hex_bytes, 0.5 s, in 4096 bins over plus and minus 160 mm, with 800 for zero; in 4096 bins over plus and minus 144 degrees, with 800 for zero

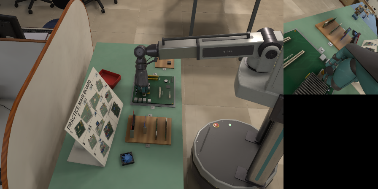R 12 1159 1192, 0 99 13, 6 13 -99, 17, tips 15 30 122, 24 61 123, 7 62 123, -8 28 68, -17 30 58. Base. Camera 1228, 0 71 71, 100 0 0

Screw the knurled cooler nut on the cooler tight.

7EC801802803874B81FA38008008008008008008008008008018057E9800800800800800800
